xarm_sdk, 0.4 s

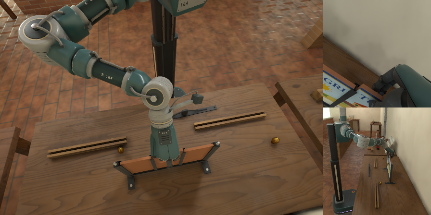R 528 -324 246, 1 -2 -100, 94 -33 1, 4, tips 15 36 124, 24 55 126, 6 55 125, -10 42 56, -22 42 51. Base. Camera 639 -394 775, -45 21 -87, 48 88 -3
arm.set_servo_cartesian([527.7, -324.0, 245.6, 179.2, 1.0, 70.8])
arm.set_gripper_position(34)
arm.move_thumb(15.1, 36.2, 124.2)
arm.move_index(24.1, 54.5, 125.6)
arm.move_middle(5.9, 55.4, 125.2)
arm.move_ring(-10.4, 42.0, 56.0)
arm.move_little(-22.0, 41.6, 51.1)
base.move(0.0, 0.0, 0.0)

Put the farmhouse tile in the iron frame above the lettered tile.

arm.set_servo_cartesian([527.0, -323.7, 224.7, 179.0, 1.0, 70.8])
arm.set_gripper_position(0)
arm.move_thumb(17.2, 53.5, 117.8)
arm.move_index(21.8, 45.0, 121.7)
arm.move_middle(5.2, 48.1, 121.6)
arm.move_ring(-10.6, 42.2, 55.9)
arm.move_little(-21.3, 40.8, 51.8)
